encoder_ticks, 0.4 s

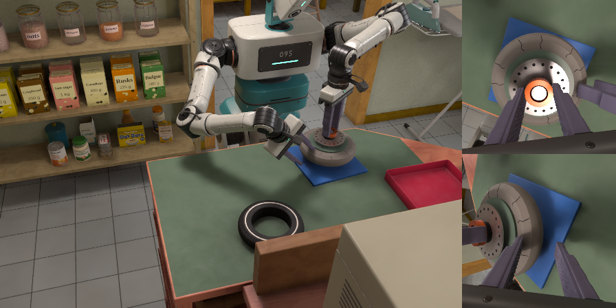R joints 66 29 -47 83 -79 96 33, 482 -57 77, -19 63 -75, 23 -71 -66, 51. L joints 125 14 -111 87 -55 83 95, 450 42 132, 0 1 -100, 53 -85 0, 42. Torso joints 283. Base. Camera 1494 -623 965, -75 24 -62, 29 96 1
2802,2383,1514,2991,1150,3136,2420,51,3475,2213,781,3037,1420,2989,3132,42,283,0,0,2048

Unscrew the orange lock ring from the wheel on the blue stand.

2809,2379,1507,2991,1143,3141,2426,50,3534,2185,691,3041,1497,2929,3664,30,283,0,0,2048
